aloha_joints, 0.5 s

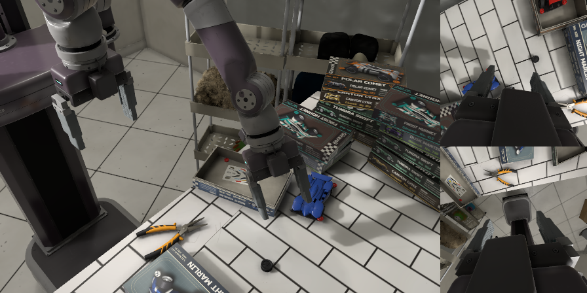R joints -27 24 0 105 0 51 27, 414 -10 283, 0 0 -100, 0 -100 0, 94. L joints 1 63 -1 77 21 14 -53, 667 184 112, 47 -8 -88, -48 -86 -18, 79. Torso joints 730. Camera 893 -230 670, -51 54 -67, 73 68 -1
[0.023, 1.092, -0.017, 1.350, 0.373, 0.244, -0.919, 0.84, -0.470, 0.423, -0.006, 1.829, -0.001, 0.895, 0.470, 1.00, 0.730]

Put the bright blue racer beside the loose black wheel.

[0.153, 1.142, -0.047, 1.233, 0.221, 0.492, -1.218, 0.84, -0.470, 0.424, -0.006, 1.828, -0.001, 0.895, 0.471, 1.00, 0.730]
